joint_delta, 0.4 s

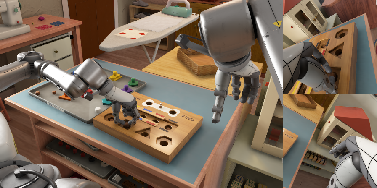R joints 90 92 -54 108 -87 85 -140, 529 -322 291, 0 0 -100, 100 0 0, 104, tips 9 -10 133, 25 112 135, 7 113 135, -11 113 131. L joints 64 53 -63 137 51 -70 53, 529 40 45, 4 -4 -100, -71 71 -5, 1, tips 18 -39 122, 18 -65 124, 7 -47 74, -11 -45 66. Torso joints 543. Camera 33 -536 611, 61 61 -50, 71 -70 1

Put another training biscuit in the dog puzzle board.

L495497497498492502499499t500496499i500504499m500500501r500500500
